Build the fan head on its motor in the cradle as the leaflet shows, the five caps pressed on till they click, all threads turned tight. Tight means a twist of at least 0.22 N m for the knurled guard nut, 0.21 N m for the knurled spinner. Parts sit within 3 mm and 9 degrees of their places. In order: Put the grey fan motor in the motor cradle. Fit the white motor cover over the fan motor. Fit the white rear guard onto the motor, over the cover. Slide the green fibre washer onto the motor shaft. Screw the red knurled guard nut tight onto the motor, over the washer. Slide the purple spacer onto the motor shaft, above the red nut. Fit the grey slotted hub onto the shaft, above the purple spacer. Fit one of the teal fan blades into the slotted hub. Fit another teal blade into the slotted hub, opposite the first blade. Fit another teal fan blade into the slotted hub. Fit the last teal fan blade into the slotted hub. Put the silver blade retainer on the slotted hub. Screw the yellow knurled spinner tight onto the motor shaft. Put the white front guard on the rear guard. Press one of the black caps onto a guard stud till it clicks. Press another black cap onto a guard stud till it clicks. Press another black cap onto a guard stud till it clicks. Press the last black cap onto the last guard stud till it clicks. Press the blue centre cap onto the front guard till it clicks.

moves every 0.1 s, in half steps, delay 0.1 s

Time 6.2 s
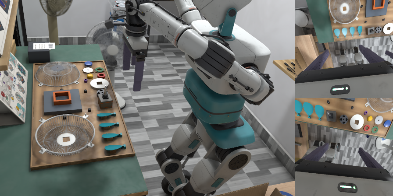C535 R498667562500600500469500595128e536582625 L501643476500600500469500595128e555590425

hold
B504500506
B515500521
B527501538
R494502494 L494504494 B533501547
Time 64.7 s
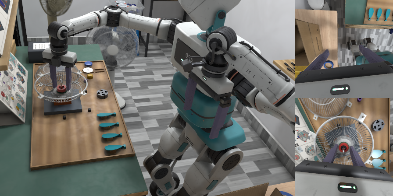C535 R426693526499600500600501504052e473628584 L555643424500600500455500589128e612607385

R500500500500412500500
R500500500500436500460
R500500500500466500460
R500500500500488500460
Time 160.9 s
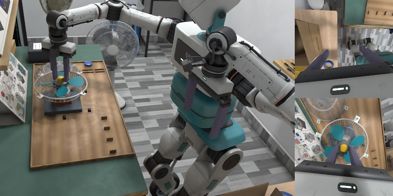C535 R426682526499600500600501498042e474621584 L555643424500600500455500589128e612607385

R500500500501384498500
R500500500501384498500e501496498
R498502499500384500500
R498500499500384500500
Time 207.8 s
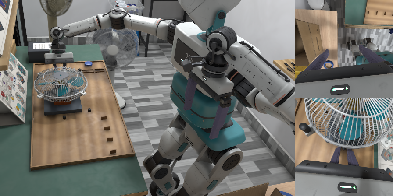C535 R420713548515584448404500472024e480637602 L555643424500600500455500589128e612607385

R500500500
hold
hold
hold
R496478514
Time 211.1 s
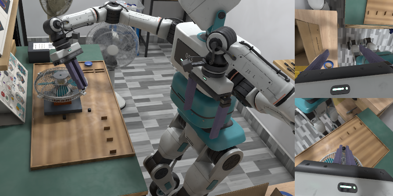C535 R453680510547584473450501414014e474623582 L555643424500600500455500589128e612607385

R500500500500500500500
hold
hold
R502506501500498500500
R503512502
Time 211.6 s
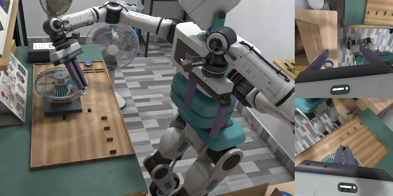C535 R453680510547584473450501413014e474623582 L555643424500600500455500589128e612607385

R502516501500498500500
R499516502
R500510500
R500504500
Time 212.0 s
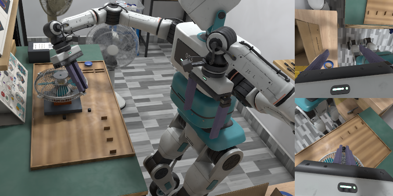C535 R453683510547584474451501413014e473625582 L555643424500600500455500589128e612607385

R500502500
hold
hold
hold
R500508500
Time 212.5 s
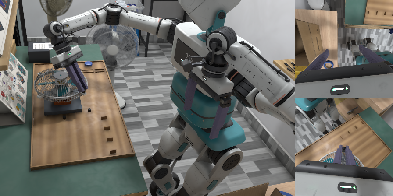C535 R453683510547584474451501413014e473625583 L555643424500600500455500589128e612607385

R500516500
R500518500
R499522502
R496522502
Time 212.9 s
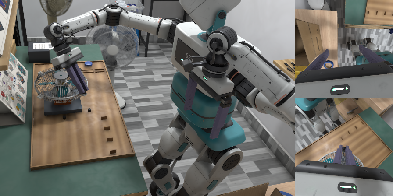C535 R454685510548583473451500413014e473626582 L556643424500600500455500589128e612607385

R494516506
R493508507
R491498506
R494492506
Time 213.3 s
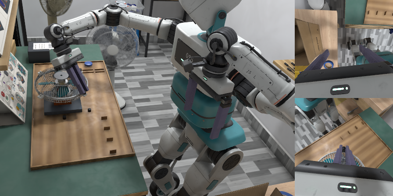C535 R454684510548584473451500413014e473626582 L555643424500600500455500589128e612607385

R496490502
R500490500
hold
hold
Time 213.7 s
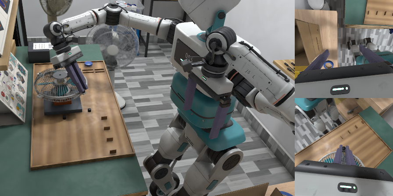C535 R453684511547584474451501413014e473625583 L555643424500600500455500589128e612607385

hold
R501500498
R501504498500500500510
R501504498
hold
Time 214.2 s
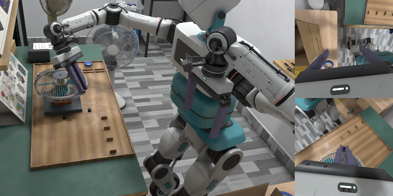C535 R453684510547584474451501413024e473625582 L555643424500600500455500589128e612607385

hold
R498498503
R486476510
R471452515499498502500
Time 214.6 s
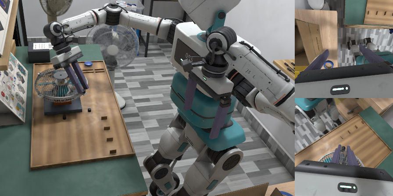C535 R451680512547584474451500413024e473624582 L555643424500600500455500589128e612607385

R460438517504484509500
R457438515509466520500
R463458491511444528500
R471484467509426534500e501462401
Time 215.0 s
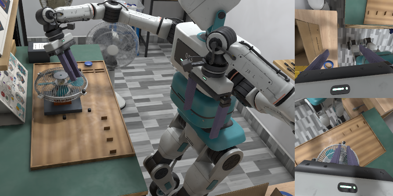C535 R444670513540591488473499404024e473617570 L555643424500600500455500589128e612607385

R478502453504416531500
R484508450498410525500
R486514451496408517500
R486512451497408512500
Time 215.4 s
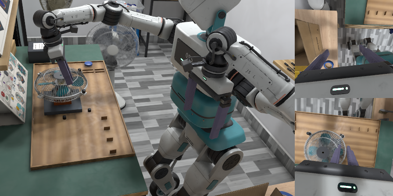C535 R440671503523597509538499408024e475614552 L555643424500600500455500589128e612607385

R489516450498406506500
R488520452499406502500
R486532458503406499500
R487544468507408497500
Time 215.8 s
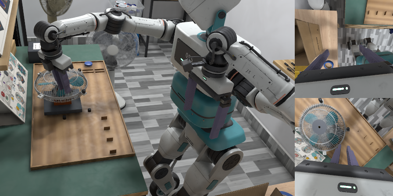C535 R437676492511597521589500454024e479617535 L555643424500600500455500589128e612607385

R487562487512408496500
R485576505515416498500
R489590521510448499500
R493594529503480499500
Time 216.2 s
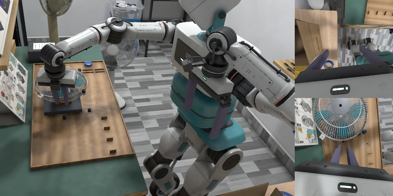C535 R435695494497594533599499510024e479624532 L555643424500600500455500589128e612607385

R497578527
R498554518
R499528509499502502500
R500512504
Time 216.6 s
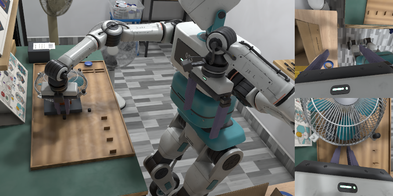C535 R434705497497595532599500511024e477629538 L555643424500600500455500589128e612607385

hold
hold
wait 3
R498520506
R499538513
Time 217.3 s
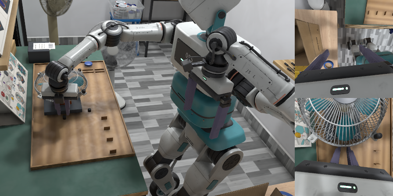C535 R434705497496595532599500511024e476630538 L555643424500600500455500589128e612607385

R499538513
R499526509
R501516506
R499508502
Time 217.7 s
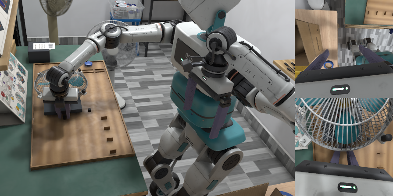C535 R434713500497595532599500511024e476633540 L555643424500600500455500589128e612607385

hold
R500500500
hold
R500500500500500500476
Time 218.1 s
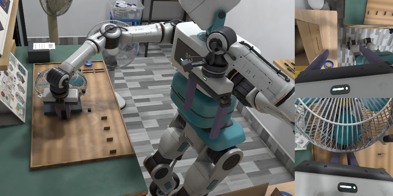C535 R434713500497595532599500511024e476633540 L555643424500600500455500589128e612607385

hold
hold
hold
hold
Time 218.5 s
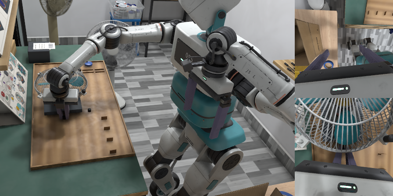C535 R434713500497595532599500511014e476633540 L555643424500600500455500589128e612607385

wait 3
R501472491
R501440479
R502414471
R504402467
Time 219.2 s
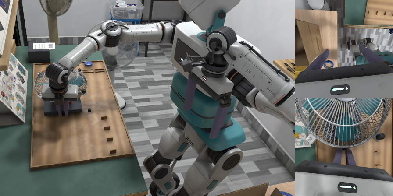C535 R434702496497595532599500511014e477628537 L555643424500600500455500589128e612607385

R505396465
R504398467500498500500
R495406482500492500500
R482420505502484501500
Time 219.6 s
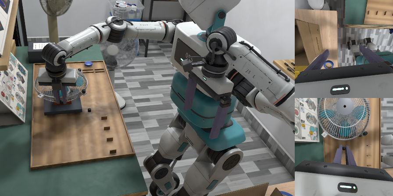C535 R434680490496595532599500513014e482619529 L555643424500600500455500589128e612607385

R464444541502476501500
R448466574501468498500
R441476588499462497500e471468593
R438478591500458500500
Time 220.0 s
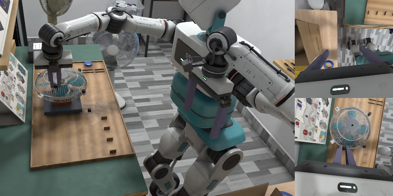C535 R423670505487595530592500540014e478612542 L555643424500600500455500589128e612607385

R440478590500456500500
R440480590500454500500
R439480589500454500500
R440480587500456500500
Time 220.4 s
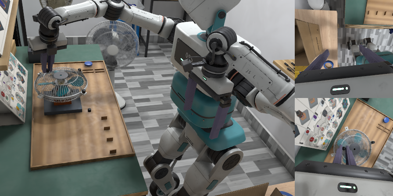C535 R411666523479595524576500565014e475608562 L555643424500600500455500589128e612607385

R444492585500460500500
R448510578502464501500
R461542558502470501500
R475564536502476501500
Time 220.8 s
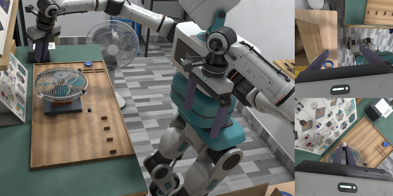C535 R400669539473595518555500583014e475611576 L555643424500600500455500589128e612607385

R488564516500486500500
R495550504500494500500
R500530500
R500514500
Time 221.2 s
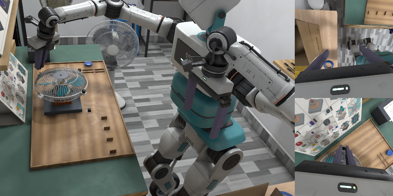C535 R398680541472594516549500587014e474616579 L555643424500600500455500589128e612607385

hold
R500502500500498500500
hold
hold
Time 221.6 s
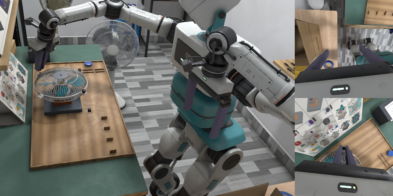C535 R398681541471594516549500587014e474616580 L555643424500600500455500589128e612607385

hold
R501504498498500499500
R501510498498498499500
R500516500
R500516500
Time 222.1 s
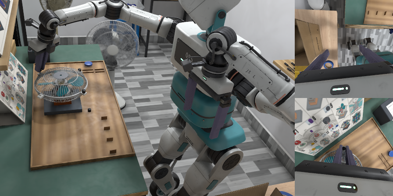C535 R399682541472595515548500588014e474617580 L555643424500600500455500589128e612607385

R500510500
R500504500
hold
hold
R500508500
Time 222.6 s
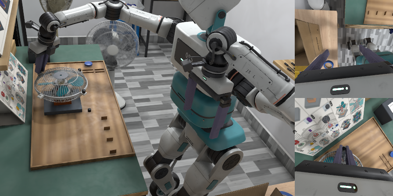C535 R399684541472595515548500588014e474618580 L555643424500600500455500589128e612607385

R500516500
R500520500
R502522501
R504522500
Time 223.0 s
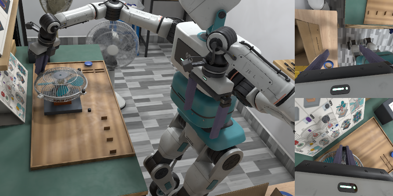C535 R398685541470594515548501588014e474619581 L556643424500600500455500589128e612607385

hold
R507510497
R508500495
R507494497
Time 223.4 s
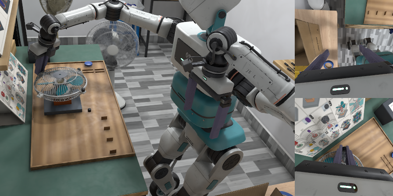C535 R398685541471594515548501588014e474618581 L555643424500600500455500589128e612607385

R503490499
R501490498
R500490500
hold
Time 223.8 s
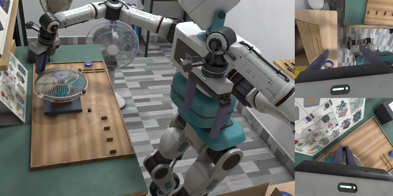C535 R399684541472595515548500588014e474618580 L555643424500600500455500589128e612607385

hold
hold
R500500500
R500504500500500500510
R500504500500500500500
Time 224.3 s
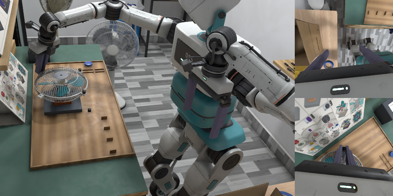C535 R399684541472595515548500588014e474618581 L555643424500600500455500589128e612607385

hold
hold
hold
hold
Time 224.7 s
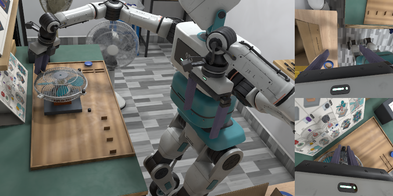C535 R399685541472595515548500588024e474618580 L555643424500600500455500589128e612607385

R500496500
R508474495
R518448490
R529426485e511460505
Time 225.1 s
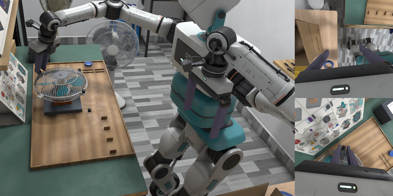C535 R401677539472595515548500588024e474616581 L555643424500600500455500589128e612607385

R541422481
R560446472499502497500
R580478463499504497500
R590500460499504497500
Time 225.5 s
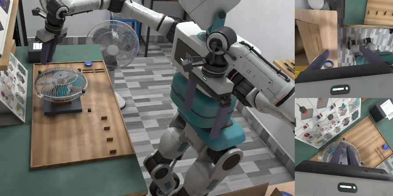C535 R413667534472595515549501587024e477609584 L555643424500600500455500589128e612607385

R596512457498504496500
R596516457499506494500
R597516455499506494500
R598514453496504495500e501490491
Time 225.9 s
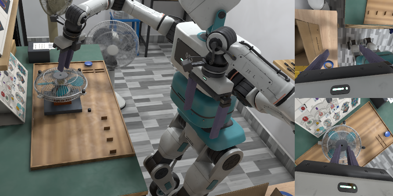C535 R434670524475596515552500585024e478608585 L555643424500600500455500589128e612607385

R599516456496504495500e501488487
R598516458499504494500e500488478
R594516456499504494500
R584526461498504496500
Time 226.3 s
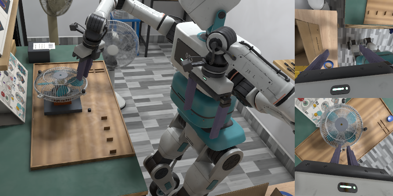C535 R455673515477596514554500584024e478605580 L555643424500600500455500589128e612607385

R568542472498502496500
R532566487
R500588504499502497500
R483600513
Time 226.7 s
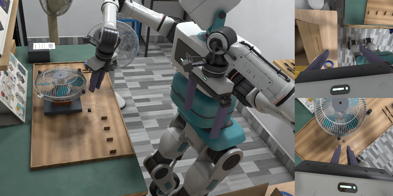C535 R463687512479597514556500583024e475610577 L555643424500600500455500589128e612607385

R480596513
R484576511e493530503
R488550507
R493526503
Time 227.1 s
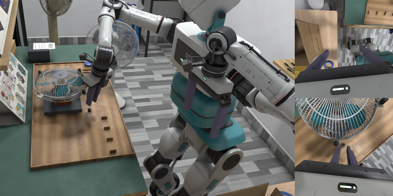C535 R460703514480597514556500583024e474617577 L555643424500600500455500589128e612607385

R499512502
hold
hold
hold
hold
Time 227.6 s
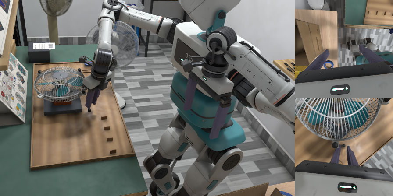C535 R459705514479597514556500583024e473618577 L555643424500600500455500589128e612607385

hold
R495520504
R491540506
R491540506
R492528505500498500500
